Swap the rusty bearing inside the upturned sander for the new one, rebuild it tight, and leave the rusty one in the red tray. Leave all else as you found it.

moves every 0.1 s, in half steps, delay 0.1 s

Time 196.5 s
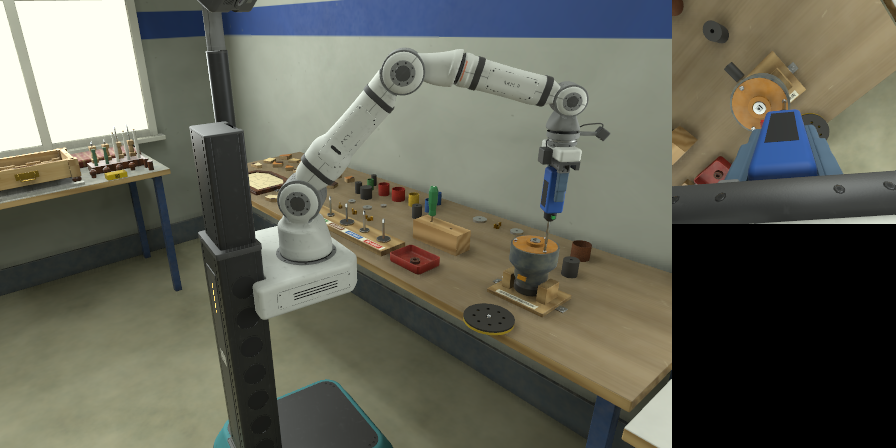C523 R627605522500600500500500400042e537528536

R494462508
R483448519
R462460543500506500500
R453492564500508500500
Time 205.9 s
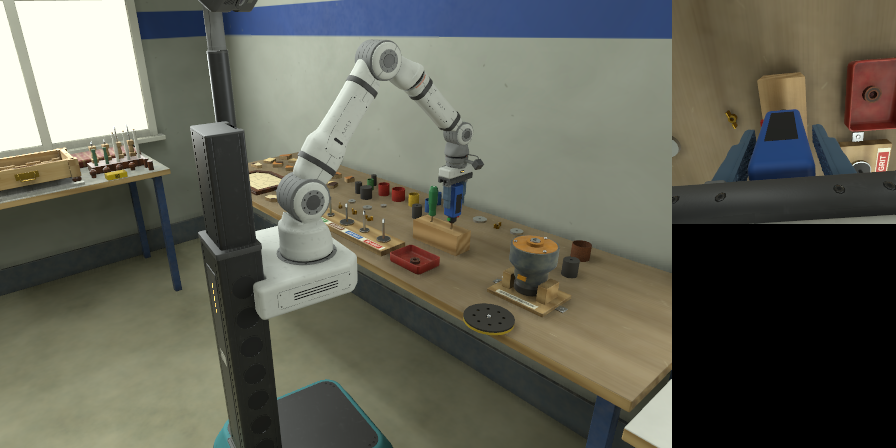C523 R589642611500600500421500439058e526525576

hold
R498476501
R498450501
R497416499
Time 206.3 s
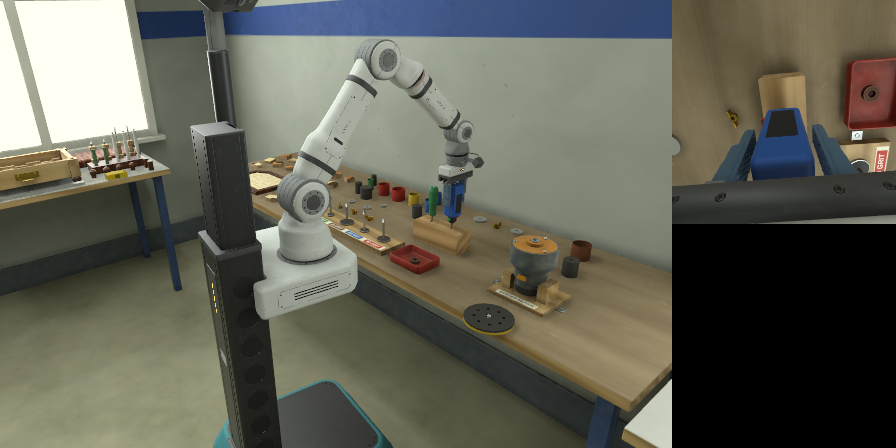C523 R589637611500600500421500439058e523523575

R499398496502502499466
R496406489505506502500
R491432476510514509500
R486468450519526519500
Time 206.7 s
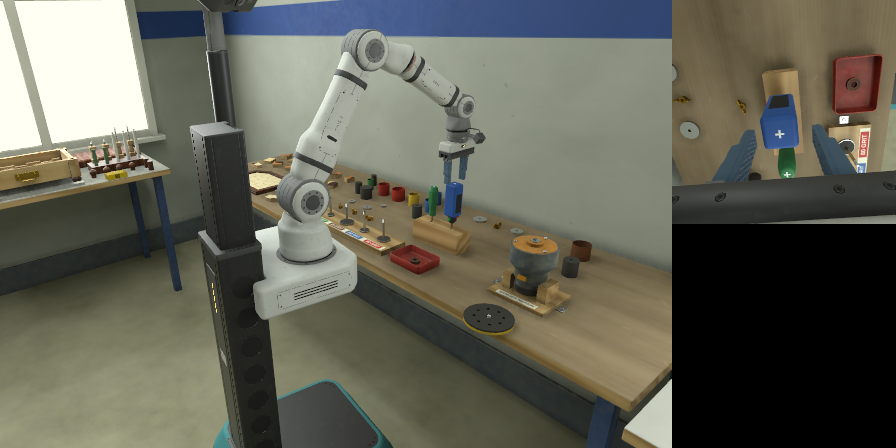C523 R588619609498600504417500444049e516517568

R480494426530538525500
R477506413537546531500
R476508409539550533500
R477508406540552535500
